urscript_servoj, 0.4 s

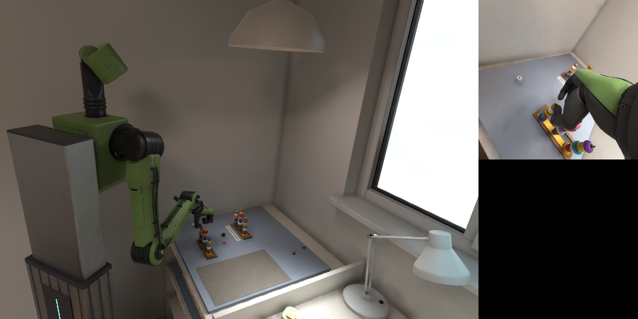R joints -16 9 123 -70 21, 400 -203 871, 4 6 -100, 97 -25 2, 6, tips 18 32 106, 18 62 108, 6 43 74, -10 40 66. Torso joints 794. Base. Camera -619 -779 1624, 87 35 -33, 40 -92 7
servoj([-0.2708, 0.1647, 2.1468, -1.2170, 0.3707])
rq_move(240)
set_thumb([0.018, 0.032, 0.106])
set_index([0.018, 0.062, 0.108])
set_middle([0.006, 0.043, 0.074])
set_ring([-0.010, 0.040, 0.066])
set_torso([0.794])
set_base([0.000, 0.000, 0.0000])

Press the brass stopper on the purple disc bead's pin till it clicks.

rq_move(254)
set_thumb([0.018, 0.034, 0.106])
set_index([0.019, 0.055, 0.108])
set_base([0.000, 0.000, 0.0001])
